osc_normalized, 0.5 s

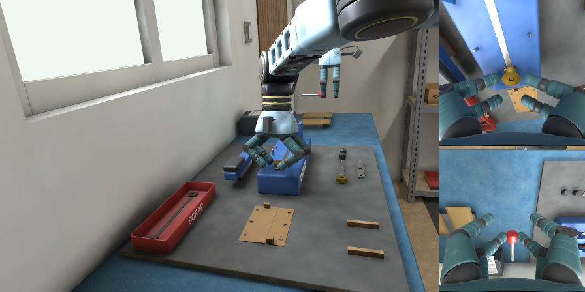R 483 -162 164, 0 0 -100, -24 97 0, 57, tips 19 -37 131, 19 37 131, -19 16 131, -19 -16 131. L 474 283 66, 0 14 -99, -100 3 0, 31, tips 19 23 109, 19 -24 109, -19 -22 108, -19 22 108. Base. Camera 195 865 336, 56 -77 -30, -82 -56 -10

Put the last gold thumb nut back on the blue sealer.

[0.000, 0.000, 0.000, 0.000, 0.000, 0.000, -0.03, 0.000, 0.000, 0.000, 0.000, 0.000, 0.000, 0.000, 0.000, 0.000, 0.000, 0.000, 0.000, -0.364, -0.258, -0.010, 0.004, -0.001, 0.197, 0.47, 0.000, 0.000, 0.000, 0.000, 0.000, 0.000, 0.000, 0.000, 0.000, 0.000, 0.000, 0.000, 0.000, 0.000, 0.000]
